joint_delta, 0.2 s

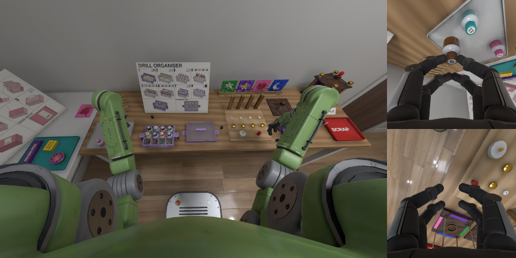R joints 35 -22 95 44 111 158 48, 408 -424 119, 0 0 -100, 88 48 0, 26, tips 18 -21 146, 18 21 147, -18 21 147, -18 -21 147. L joints 17 -25 80 65 21 -115 -22, 513 405 120, 31 40 -86, -79 61 0, 15, tips 18 16 146, 18 -15 146, -18 -4 143, -18 7 143. Torso joints 653. Base. Camera 101 -2 685, 53 -1 -85, -2 -100 0

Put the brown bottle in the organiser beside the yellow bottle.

R500500500500501500500501t500500501i500501500m500501500r500499500 L403416554534489433640485t500488495i500516493m500505498r500494497 B500500500
